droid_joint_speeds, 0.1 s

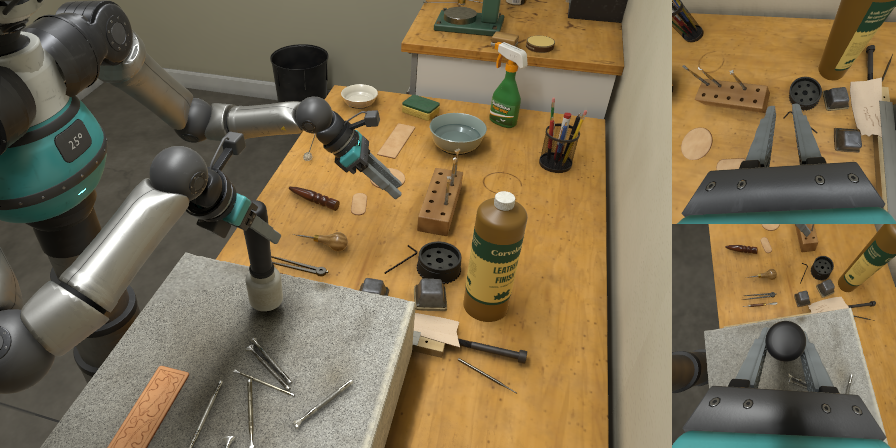R joints 56 37 -57 122 -107 78 -2, 362 22 306, 14 55 -82, 97 -25 0, 40. L joints 7 32 2 100 -160 64 17, 496 368 168, 67 15 -72, 22 -97 0, 24. Torso joints 302. Camera 717 -630 929, -25 72 -64, 95 31 -3

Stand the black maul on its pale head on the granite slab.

[-0.05, 0.02, -0.02, -0.02, -0.03, -0.05, -0.05, 0.67, 0.00, 0.00, 0.00, 0.00, 0.00, 0.00, 0.00, 0.70, 0.000]
